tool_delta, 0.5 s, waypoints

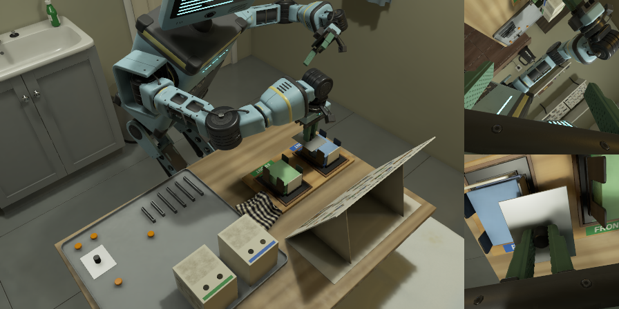R 221 888 999, -1 100 1, -78 -1 -63, 17. L 276 775 1323, -52 20 -83, 38 -81 -44, 110. Base. Camera 1029, -3 69 72, 100 4 0

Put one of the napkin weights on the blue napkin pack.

R513442512501501500490 L499500500500500500500 B500500500
